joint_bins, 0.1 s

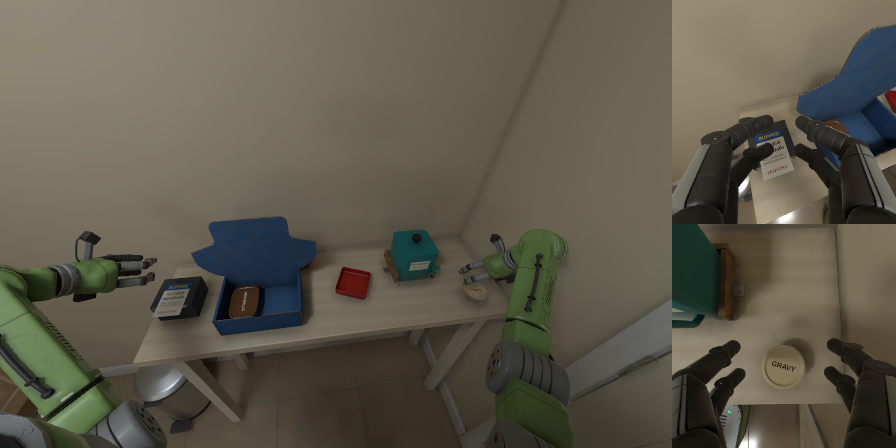R joints 30 27 32 51 51 -111 88, 647 -452 95, 40 7 -91, 18 -98 0, 96, tips 18 -56 147, 18 56 146, -18 56 146, -18 -56 147. L joints 56 -7 73 62 88 -123 87, 502 502 262, 75 -13 -64, -17 -98 0, 24, tips 18 20 146, 18 -20 146, -18 -19 146, -18 20 146. Torso joints 757. Base. Camera 119 3 734, 77 3 -64, 4 -100 0

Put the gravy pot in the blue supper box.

128 127 126 128 126 132 125 169 128 128 128 128 128 128 128 128 128 128 128 128 128 128 128 128 128 128 128 48 128 128 128 128 128 128 128 128 128 128 128 128 128 128 128 128
